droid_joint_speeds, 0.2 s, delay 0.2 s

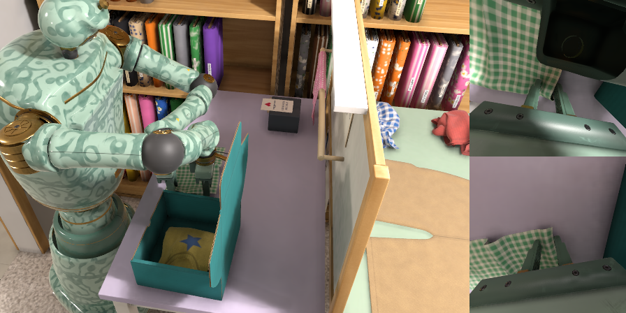R joints 108 4 -121 98 -107 70 66, 432 10 14, 1 0 -100, 11 -99 0, 27. L joints 75 12 -93 119 101 -121 154, 327 -4 14, 7 1 -100, 11 -99 -1, 27. Torso joints 249. Base. Camera 663 -865 944, -12 74 -66, 99 16 0

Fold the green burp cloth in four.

[-0.01, -0.01, 0.00, -0.02, 0.01, 0.01, 0.00, 0.83, 0.00, 0.01, -0.01, 0.02, -0.02, 0.00, 0.01, 0.84, 0.000, 0.000, 0.000, 0.00]
